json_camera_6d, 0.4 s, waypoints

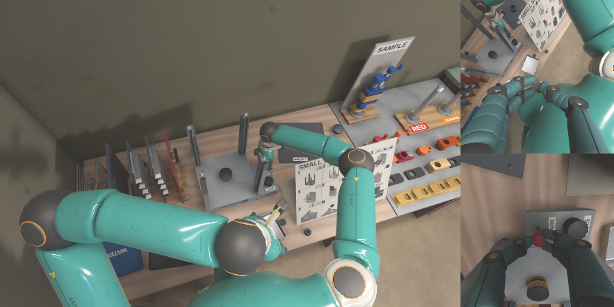R 135 44 1142, -1 50 86, 29 83 -48, 11, tips 0 -14 145, 12 14 146, -12 13 147. L 82 176 594, 29 20 94, 72 60 -35, 4, tips 0 11 145, 12 -10 147, -12 -10 147. Base. Camera 1109, 1 -51 -86
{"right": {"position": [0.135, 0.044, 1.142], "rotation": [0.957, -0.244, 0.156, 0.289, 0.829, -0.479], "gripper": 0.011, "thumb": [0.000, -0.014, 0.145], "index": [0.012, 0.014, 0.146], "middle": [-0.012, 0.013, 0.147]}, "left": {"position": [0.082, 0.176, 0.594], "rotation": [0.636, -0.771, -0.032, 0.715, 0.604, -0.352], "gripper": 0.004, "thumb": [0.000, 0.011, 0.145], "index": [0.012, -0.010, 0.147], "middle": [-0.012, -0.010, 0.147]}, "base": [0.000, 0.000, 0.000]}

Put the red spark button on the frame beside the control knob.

{"right": {"position": [0.140, 0.050, 1.156], "rotation": [0.957, -0.244, 0.156, 0.290, 0.829, -0.479], "gripper": 0.000, "thumb": [0.000, -0.005, 0.142], "index": [0.012, 0.007, 0.143], "middle": [-0.012, 0.004, 0.143]}, "left": {"position": [0.083, 0.176, 0.595], "rotation": [0.632, -0.775, -0.023, 0.720, 0.598, -0.353], "gripper": 0.004, "thumb": [0.000, 0.011, 0.145], "index": [0.012, -0.010, 0.147], "middle": [-0.012, -0.010, 0.147]}, "base": [0.000, 0.000, 0.000]}
